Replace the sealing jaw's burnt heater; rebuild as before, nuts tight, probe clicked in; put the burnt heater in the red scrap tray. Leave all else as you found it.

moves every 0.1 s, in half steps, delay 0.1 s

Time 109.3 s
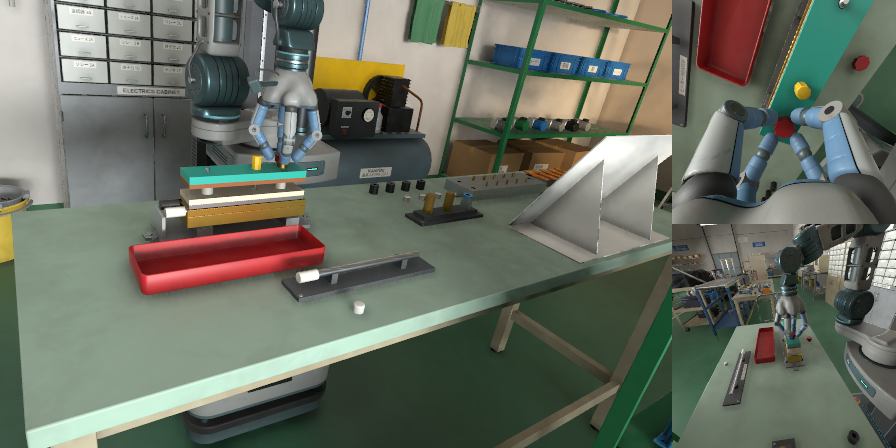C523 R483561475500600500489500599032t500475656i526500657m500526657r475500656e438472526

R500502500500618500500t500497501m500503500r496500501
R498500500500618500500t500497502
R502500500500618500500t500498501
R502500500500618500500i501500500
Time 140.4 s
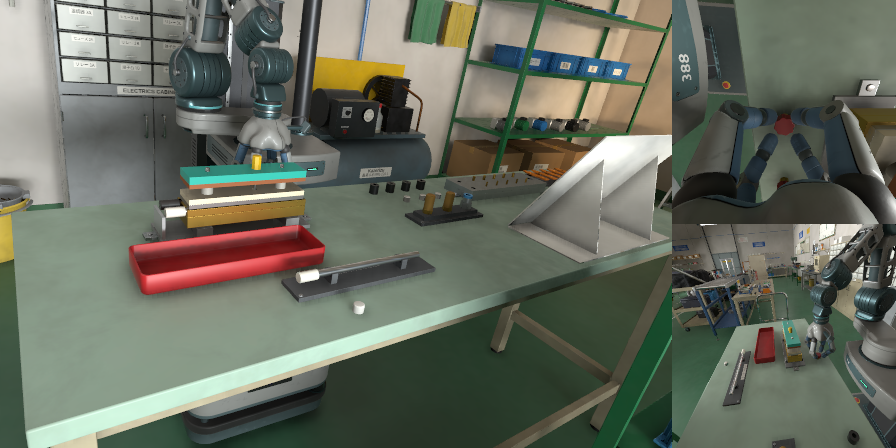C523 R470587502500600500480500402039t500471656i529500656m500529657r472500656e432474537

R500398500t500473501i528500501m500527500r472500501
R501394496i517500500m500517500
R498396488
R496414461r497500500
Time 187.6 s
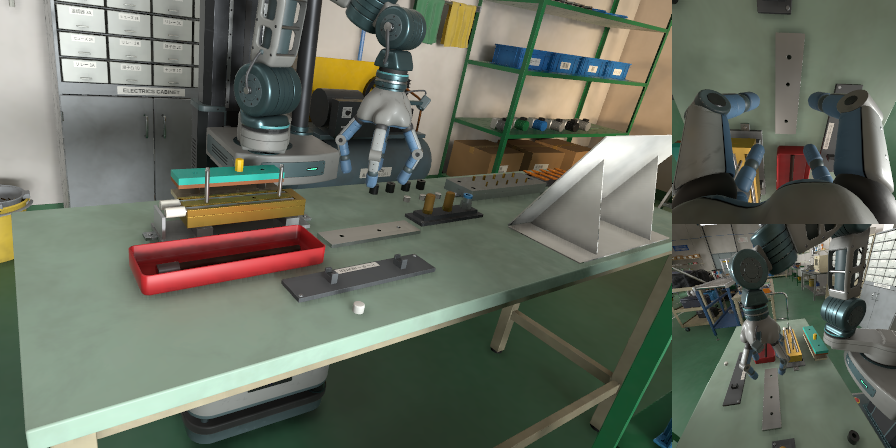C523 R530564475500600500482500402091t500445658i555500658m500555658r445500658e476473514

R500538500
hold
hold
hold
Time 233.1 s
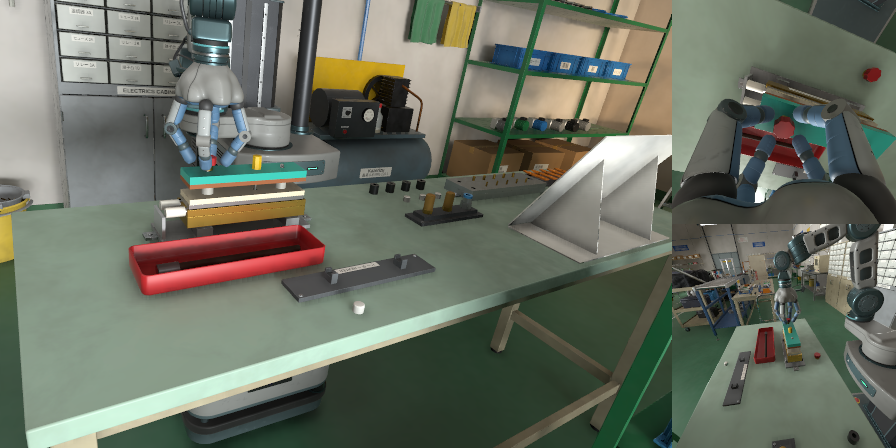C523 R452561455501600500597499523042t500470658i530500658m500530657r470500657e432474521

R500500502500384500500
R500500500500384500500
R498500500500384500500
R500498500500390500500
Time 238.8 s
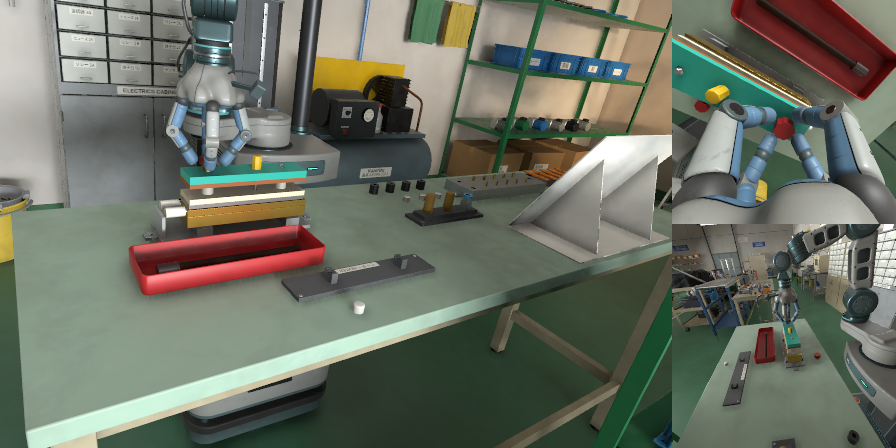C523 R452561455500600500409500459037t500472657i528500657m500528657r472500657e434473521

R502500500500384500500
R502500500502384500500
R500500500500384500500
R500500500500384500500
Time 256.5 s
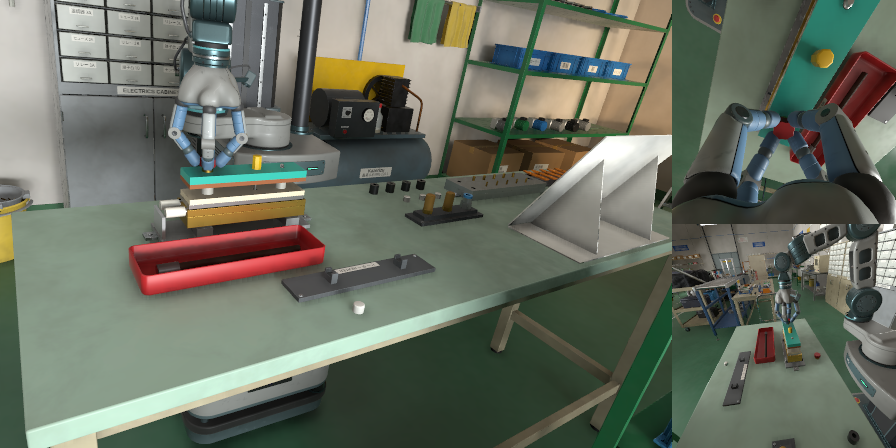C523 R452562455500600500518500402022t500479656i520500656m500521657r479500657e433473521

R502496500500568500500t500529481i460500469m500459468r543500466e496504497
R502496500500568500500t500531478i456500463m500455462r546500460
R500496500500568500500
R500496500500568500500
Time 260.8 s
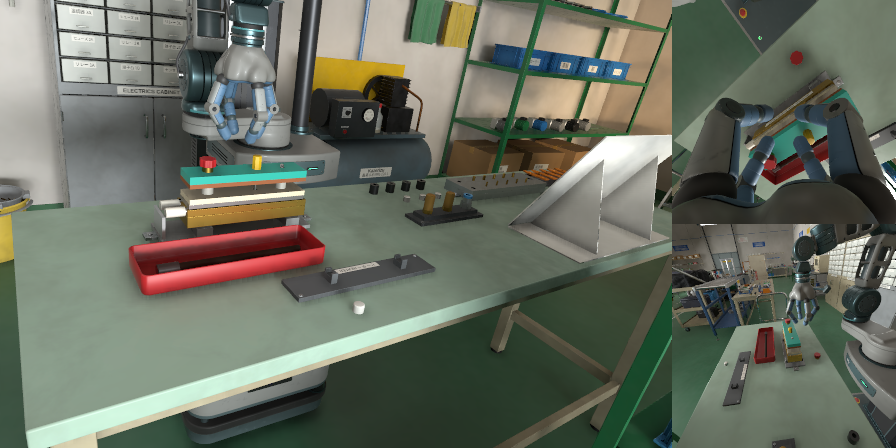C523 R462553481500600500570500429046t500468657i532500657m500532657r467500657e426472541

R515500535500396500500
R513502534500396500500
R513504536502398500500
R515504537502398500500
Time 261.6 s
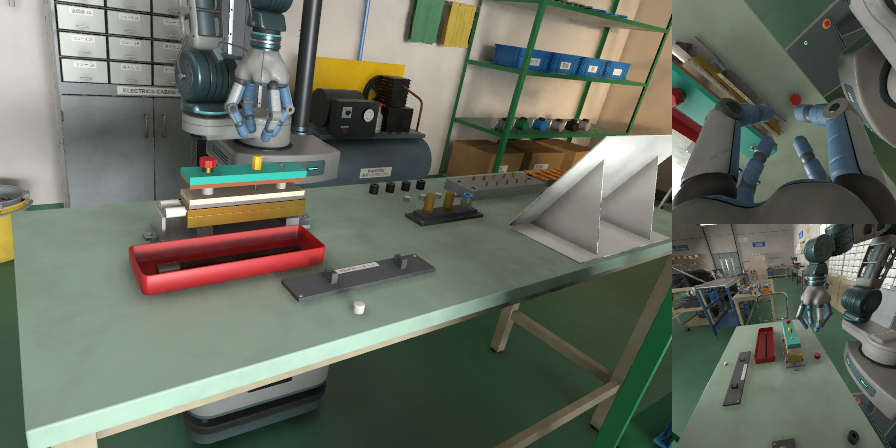C523 R468556495500600500576501565046t500468657i532500657m500532657r467500657e418474545

R514546530502406500500
R510564526502420500500e511492492
R506568517500452498500e525486494
R503560509500482498500e529488494
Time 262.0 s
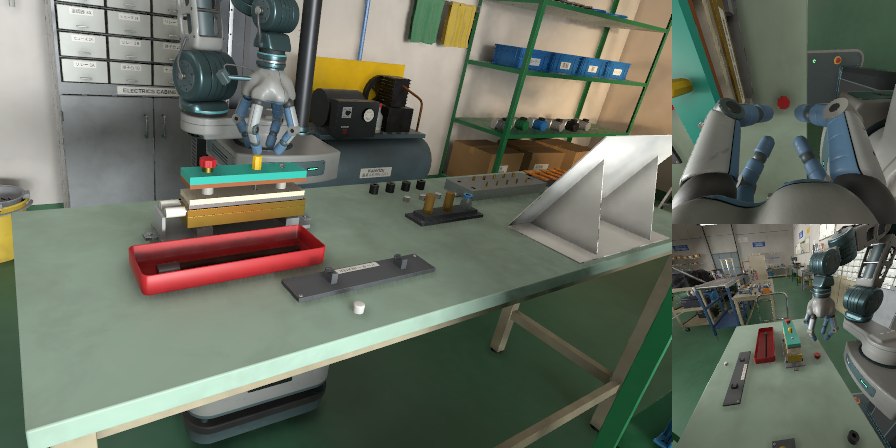C523 R470566502499600500524500597046t500468657i532500657m500532657r467500657e418473543

R500536500e519494497
hold
R500500500
hold
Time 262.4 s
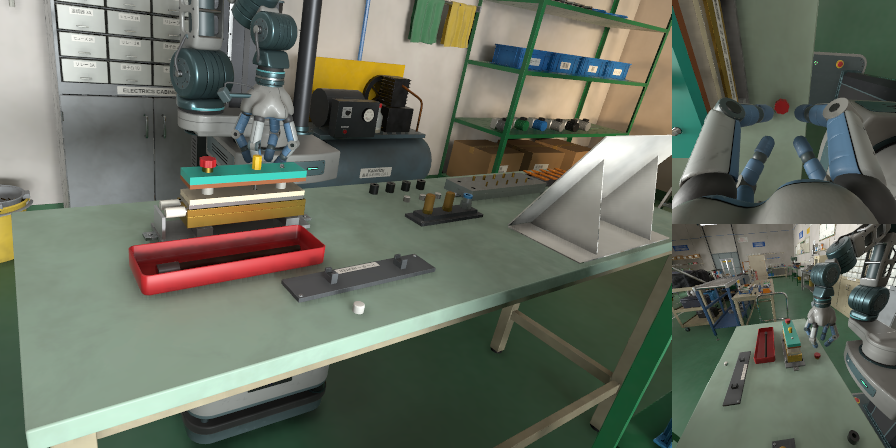C523 R470572502500600500520500598046t500468657i532500657m500532657r467500657e422472542

R500500500500500500500
R500514498
R501542494
R501564494e540500476
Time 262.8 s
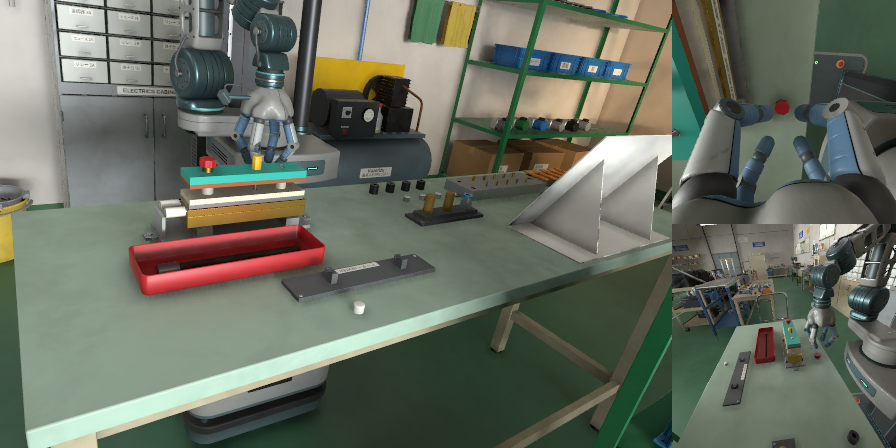C523 R470575502500600500520500598046t500468657i532500657m500532657r467500657e423472542

R499572496e546504477
R498562500e540508478
R500548500
R500530500
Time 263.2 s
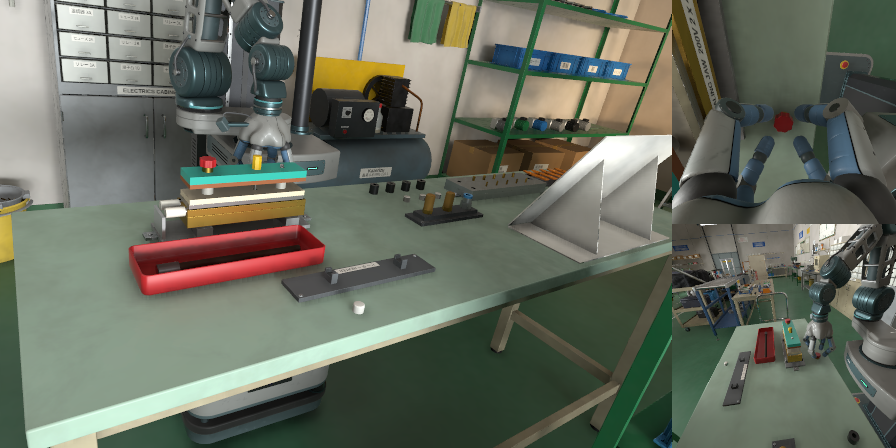C523 R470588501500600501520499598046t500468657i532500657m500532657r467500657e432473536

R500512500
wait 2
R500500500
Rt500505500i494500500m500496500r505500500
Rt500512500i488500500m500489500r511500500
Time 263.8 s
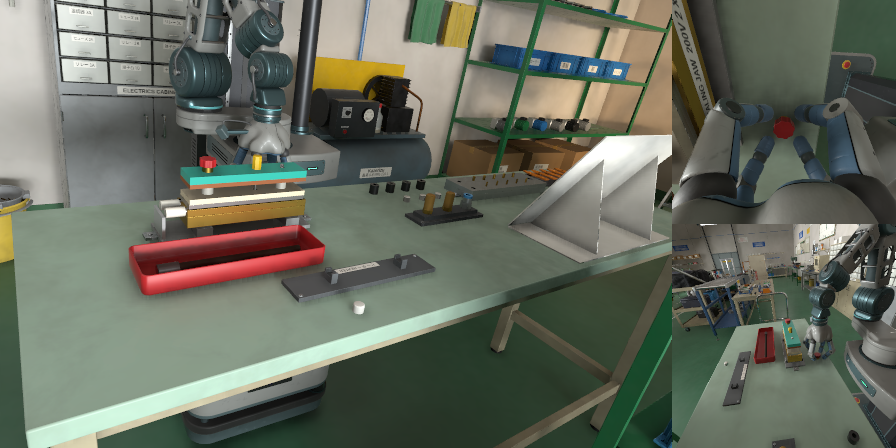C523 R470591501500600500520500598046t500468657i532500657m500532657r467500657e434473534

Ri488500500
Rt500505500i495500500m500489500r511500500
R500500500500498500500t500504500i495500500m500496500r504500500
Rt500503498i495500497m500497498r504500498
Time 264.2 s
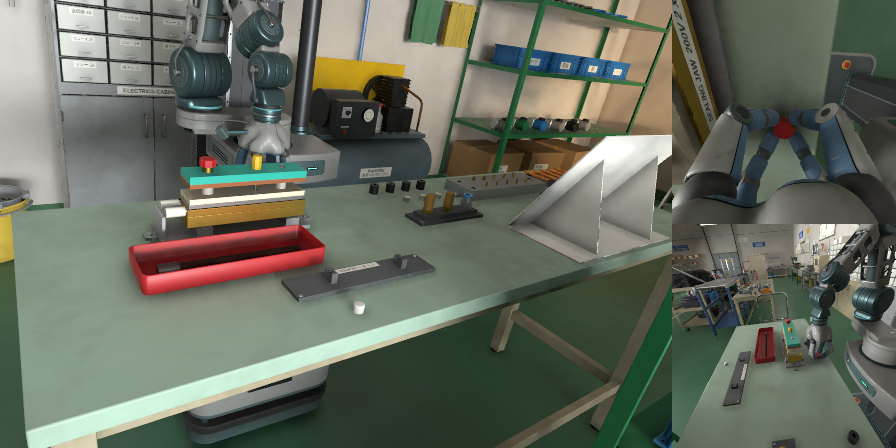C523 R470591501500600500520500598027t500478658i522500658m500524657r477500658e434473534

R500496500t500509496i486500494m500489494r511500494
R500478500t500511495i483500492m500485492r515500492
R500458500
R500440500500496500500t500510495
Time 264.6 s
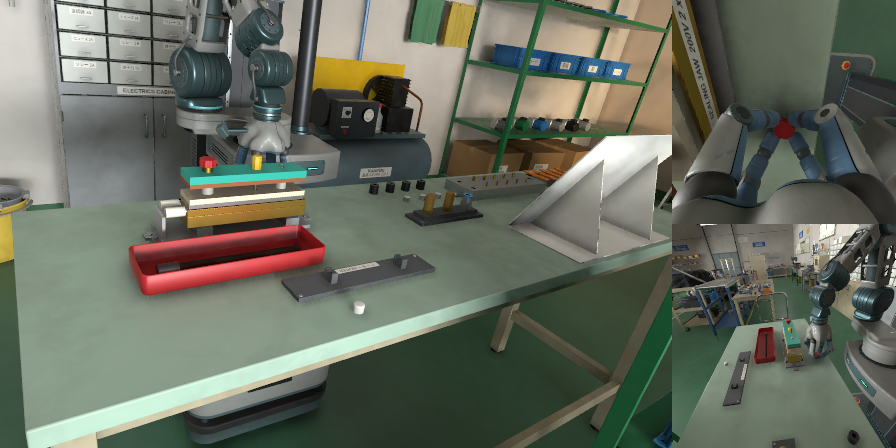C523 R470589501500600500519500598024t500480657i521500657m500523657r478500657e433473535

R500430500500490500500t500511495i483500491m500484492r516500492
R502416500500480500500t500512494i481500490m500481491r518500491
R502404498500472500500t500513493i479500488m500479489r520500489
R505400493500468500500r521500489
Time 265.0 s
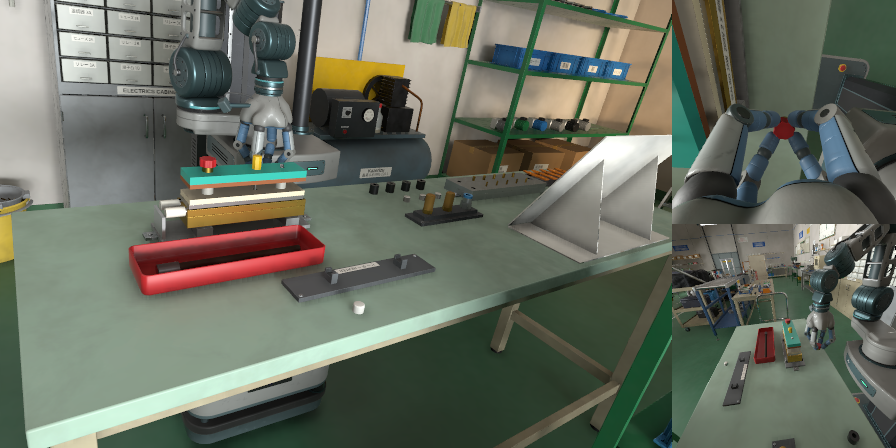C523 R470575501500600500512500599024t500480657i520500657m500522657r478500657e424472543

R509408483502466502500
R518432462502466502500
R529456442502468502500
R538478425500470500500
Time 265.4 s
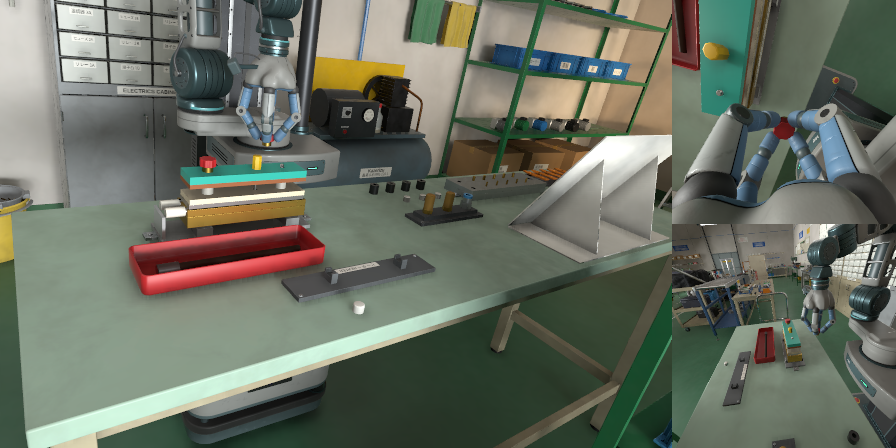C523 R472556497500600500489500599023t500480656i520500657m500522657r478500657e421472544

R543494419500470500500
R540504423500472500500
R534510434498478500500
R523520457498486500500
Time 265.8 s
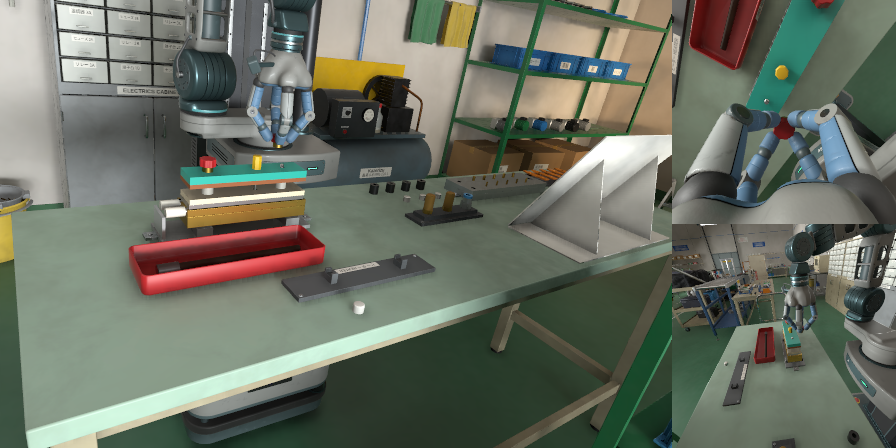C523 R480554482500600501468499595023t500480656i520500657m500522657r478500657e432472532

R511528479
R503522492498498500500
hold
hold
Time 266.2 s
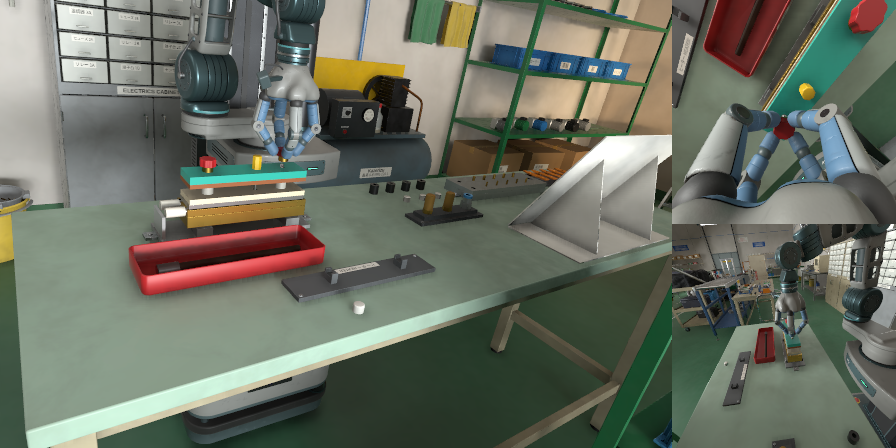C523 R483558476500600500462500592023t500480656i520500657m500522657r478500657e436473526

hold
R502504502
R502510502
R502510500
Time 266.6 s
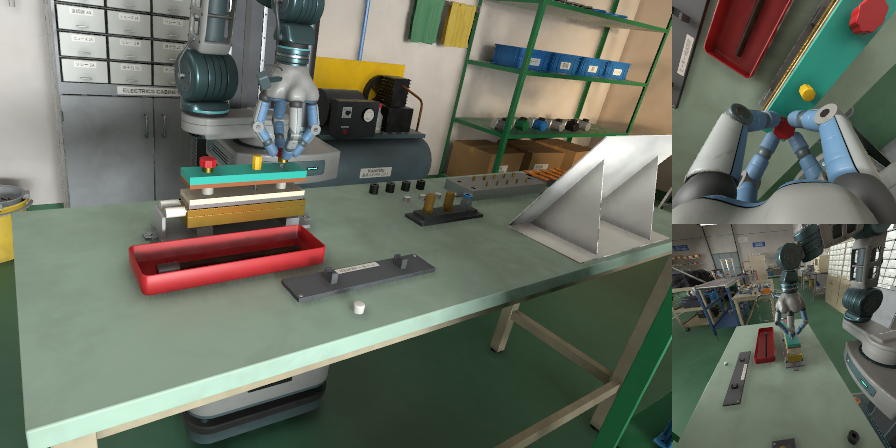C523 R483558476500600500462500592023t500480656i520500657m500522657r478500657e436473527

R500508500500506500500
R500504500500542500500
R500504500500584500500
R500504500500606500500
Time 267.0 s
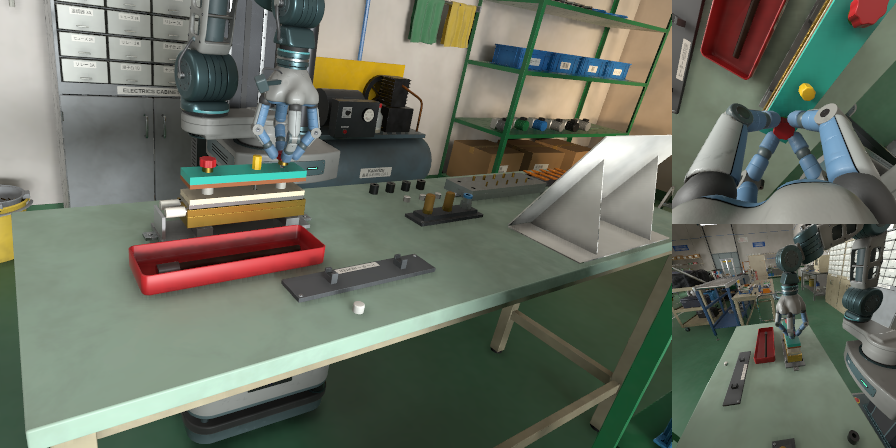C523 R483560476500600500472500596023t500480656i520500657m500522656r478500657e437473526

R498504500500610500500e502508502
R498504500500610500500
R498504502500612500500
R502504500500610498500
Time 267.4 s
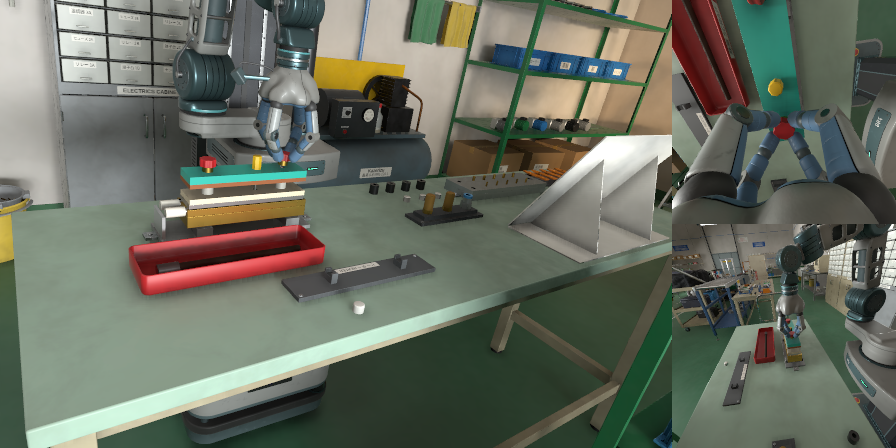C523 R483560476500600499547501588023t500480656i520500657m500522656r478500657e437473527

R504502501500610498500
R504502501500610500500
R504502501502610500500
R504502501500610500500
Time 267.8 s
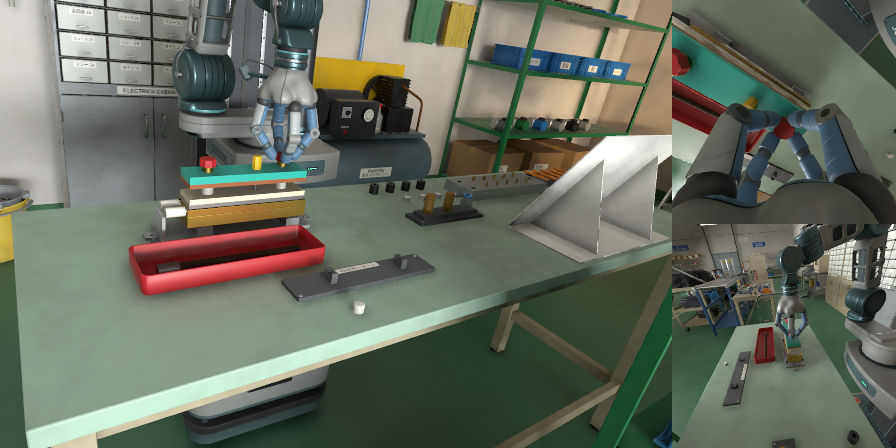C523 R483560476500600499596500529023t500480656i520500657m500522656r478500656e437473527

R504502501500608500500
R504502499500608500500
R502502498500610498500e504506503
R502502498500610498500
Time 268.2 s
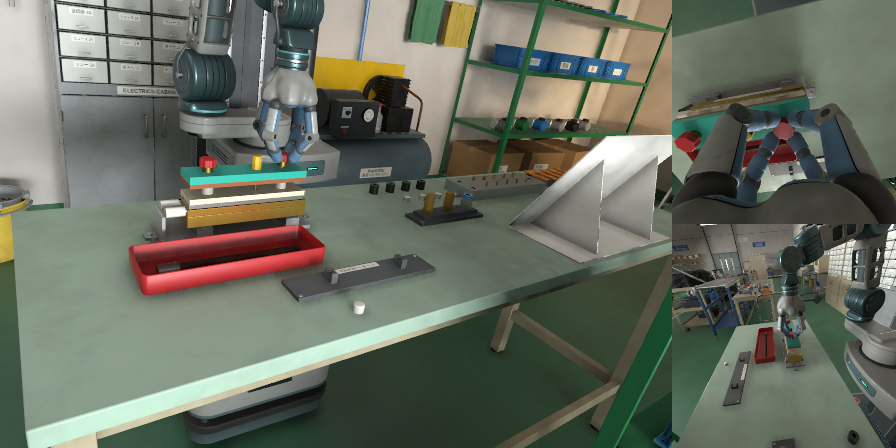C523 R483560476500600500588500453023t500480656i520500657m500522656r478500656e437473527

R502502498500610498500
R502502498502610500500
R502502498500610500500
R502502498500608500500
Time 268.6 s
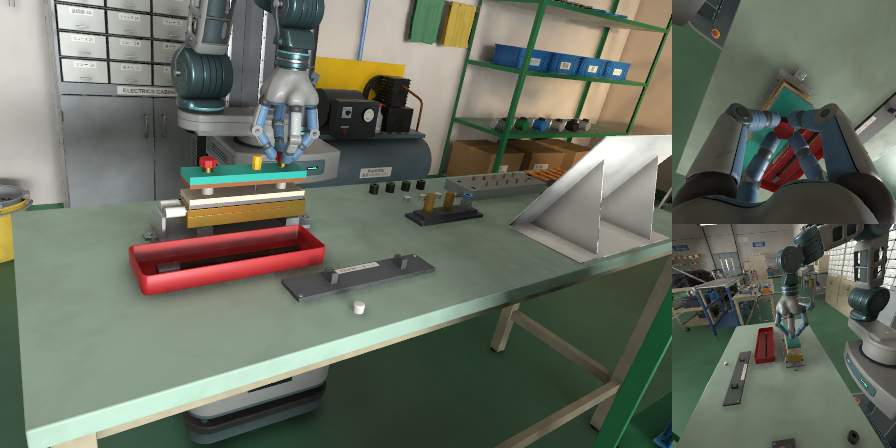C523 R483560476500600500528500404023t500480656i520500657m500522656r478500656e437474527

R502502500500608498500
R500500500500610498500
R500500500500610500500e501506504
R500500500500608500500
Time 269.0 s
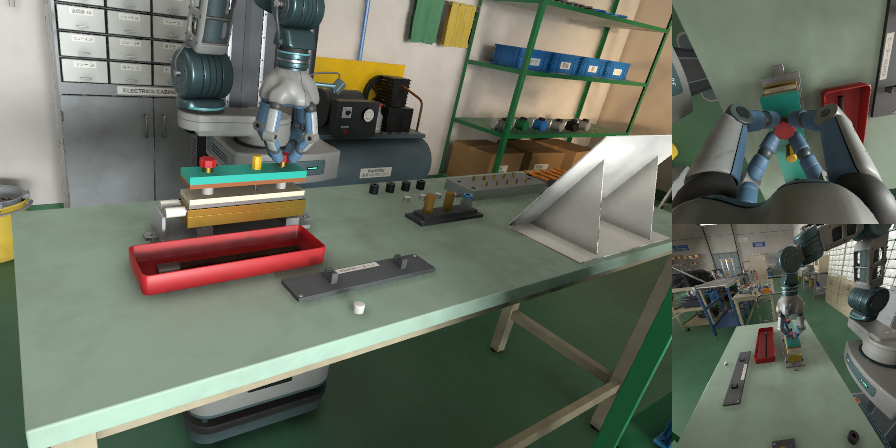C523 R483560476500600500452500412023t500480656i520500657m500522656r478500656e437474527

R500500500498608500500
R500498500500610498500
R500498502500610498500
R500498502500610500500
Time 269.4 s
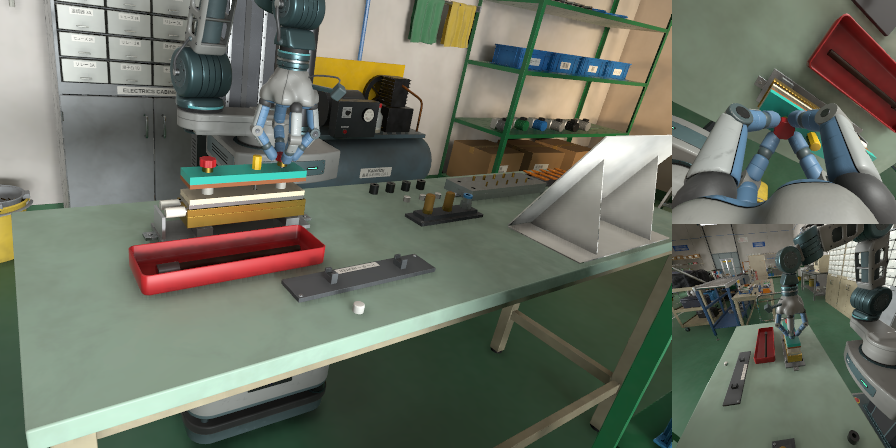C523 R483560476500600500404500472023t500480656i521500657m500522656r478500656e437475527

R500498502500602500500
R500496502500572500500
R502496502498540500500
R502496502498522500500
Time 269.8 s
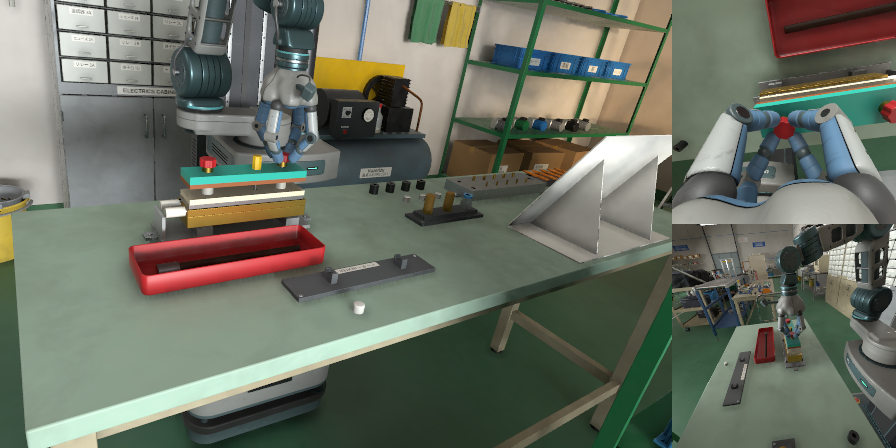C523 R483560475500600500408500539023t500480656i521500657m500522656r478500656e437475527

R502496502500518500500e501506506
R502496502500516500500
R502496502500516500500
R502496502500516500500
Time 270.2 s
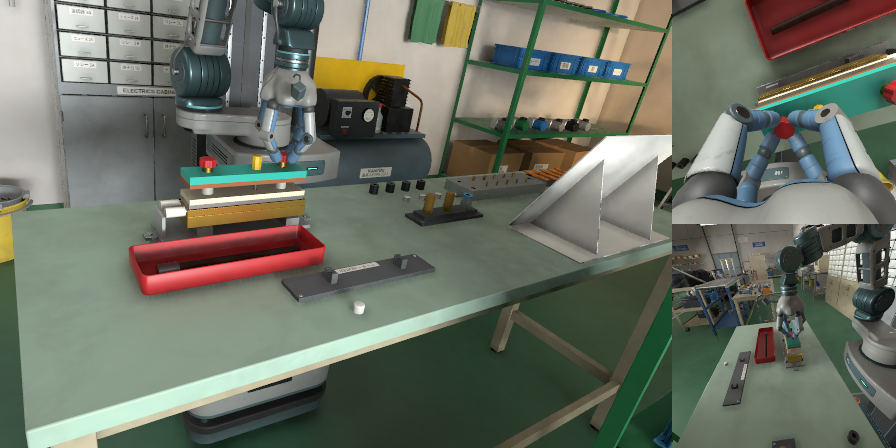C523 R483560475500600500415500553023t500480656i521500657m500522656r479500656e438476528

R502496502500518500500
R502496502498518500500
R500496502498518500500t500514493i478500488r519500490e501506508
R498494502500516500500e509524522
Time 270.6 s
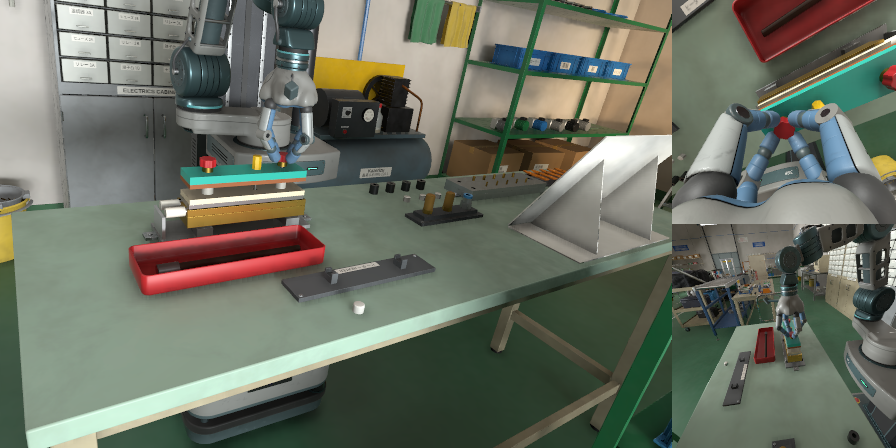C523 R483560475500600500423500563023t500480656i521500657m500522656r479500656e438476528

R500494502500516500500e522542532
R501496504
Re510514514
R502496502500500500500
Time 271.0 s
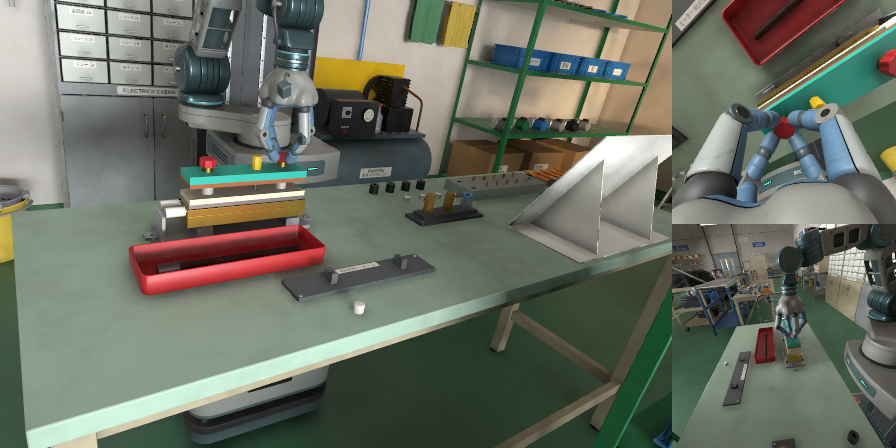C523 R483560475500600500430500571023t500480656i521500657m500522656r479500656e441482532

hold
hold
R500500500500500500500
hold
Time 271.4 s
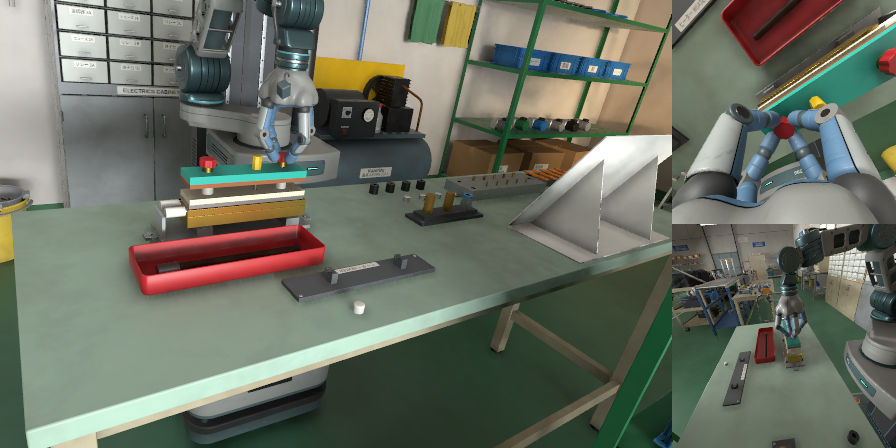C523 R483560475500600500430500572023t500480656i521500657m500522656r478500656e441482533

hold
hold
R502498502t500508496i486500493m500488494r512500494
R502496502500490500500t500501499i498500499m500498499r502500499
R502496502500452500500t500498500i502500500m500502500r498500500e491486495
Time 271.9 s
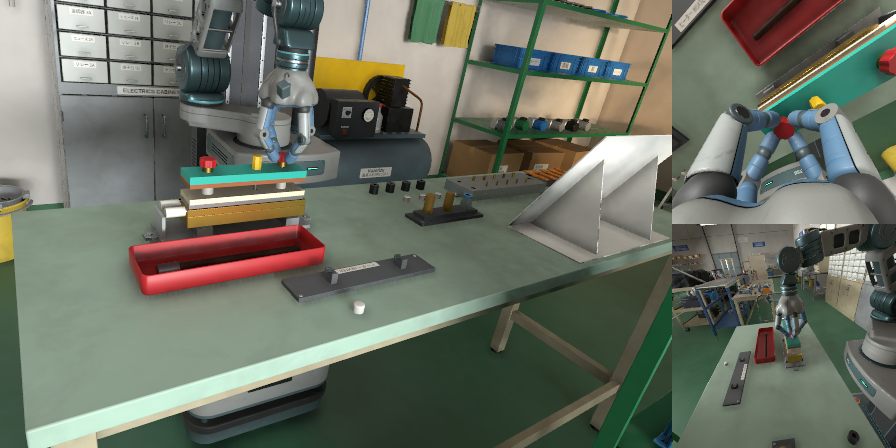C523 R483560475500600500430500571024t500480656i521500657m500522656r478500656e441482532

R502496502500410500500t500496500i504500500m500504500r496500500
R502498502500386500500t500496500i504500500m500504500r495500500
R500500502500382500500
R500500500500384500500t500497500i503500500r498500500
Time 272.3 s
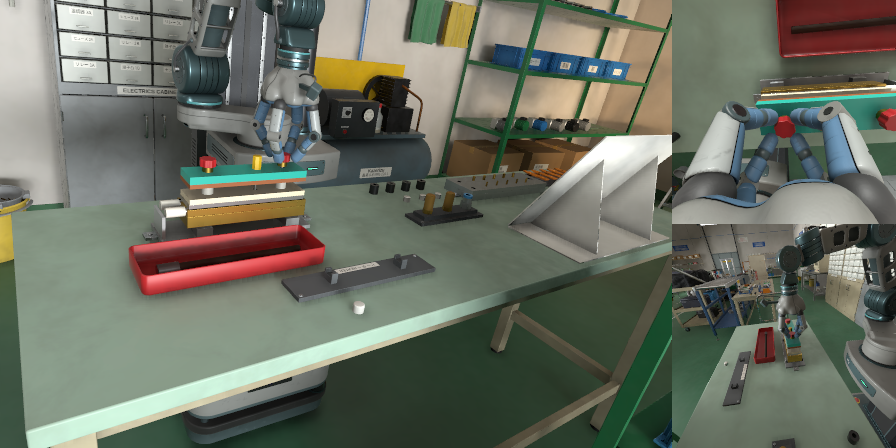C523 R483560476500600500401500516032t500475656i525500657m500526657r474500657e440480531

R500500498500384500500
R500500500500382500500t500498500i502500500m500501500r499500500
R500500502500382500500t500498501r499500501
R500500500500384500500m500501501
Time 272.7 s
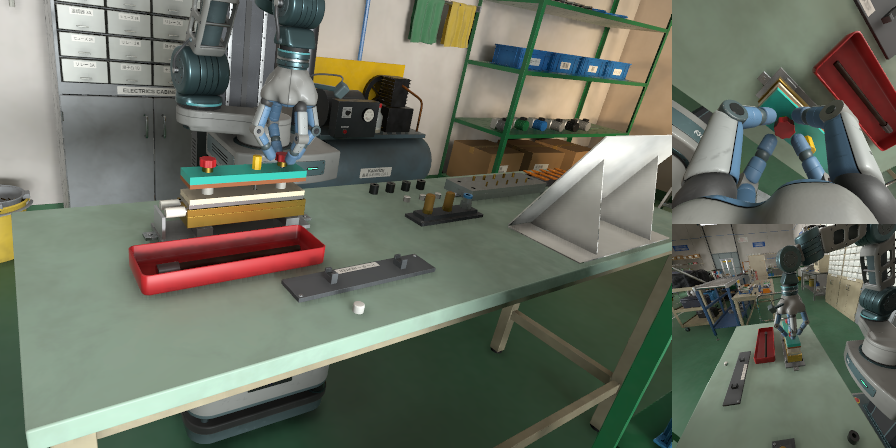C523 R483560476500600500423500437036t500473657i528500657m500528657r473500657e439478530

R500500498500384500500i501500500r499500501
R500500500502384500500e500500498
R500500500502382500500m500501500
R500500502500382500500
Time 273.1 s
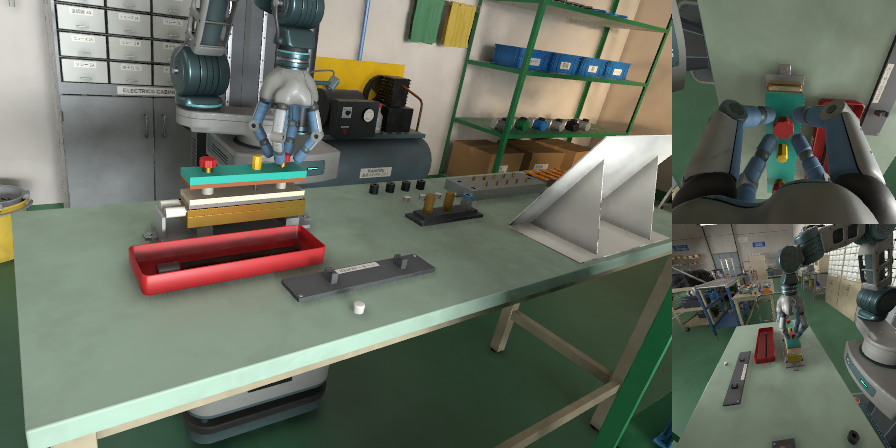C523 R483560476500600500495500400038t500471657i529500657m500529658r471500658e438477529

R500500500500384500500
R500500500500384500500
R500500500500384500500
R500500500500384500500e502502500
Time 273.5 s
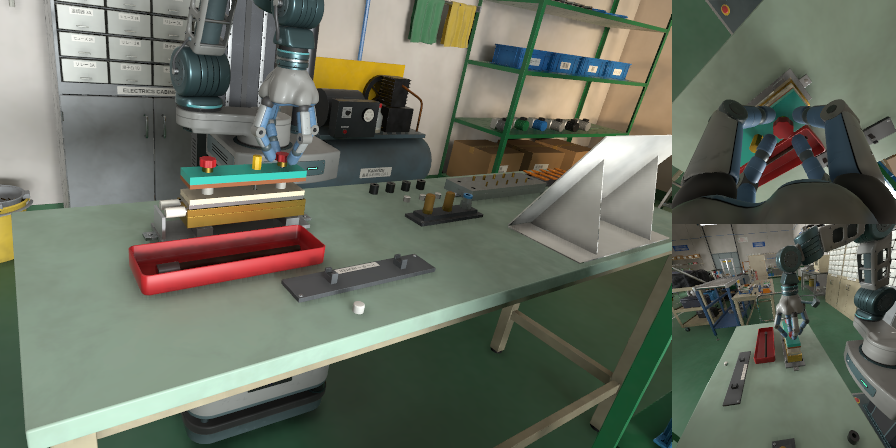C523 R483560476500600500572500430039t500471657i529500657m500529657r471500658e438476528

R500500500500382500500
R500500500500382500500
R500500498500384500500
R500500500500384500500
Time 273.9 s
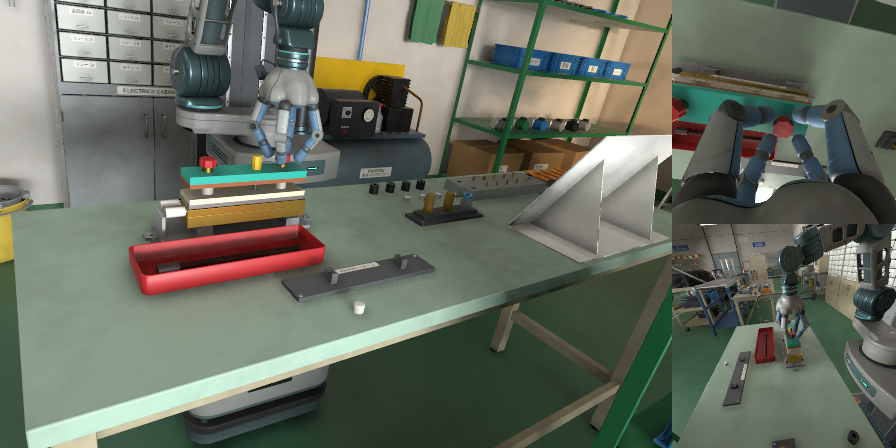C523 R483560476500600500600500507039t500471657i529500657m500529657r471500658e438476528

R500500502498382500500
R500500500498382500500
R500500500500384500500e502502500
R500500500500384502500
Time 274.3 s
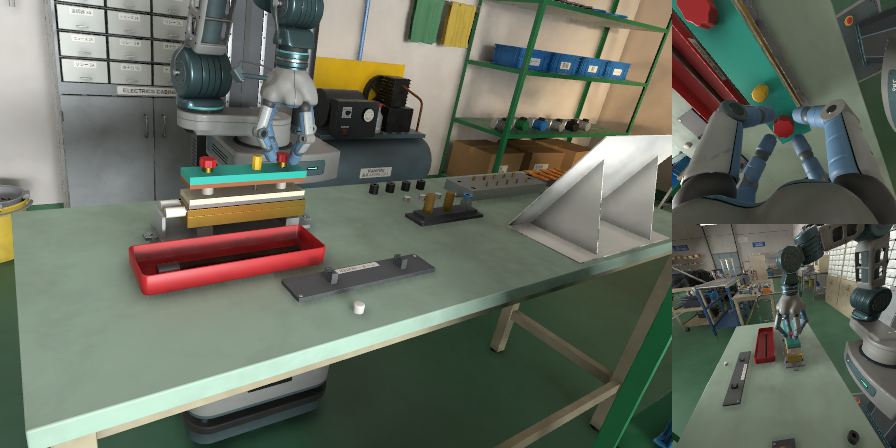C523 R483560476500600500561500579039t500471657i529500657m500529657r471500658e437474528

R500500502500384500500
R502500500500382500500
R500500498500390500500
R500500500500430500500
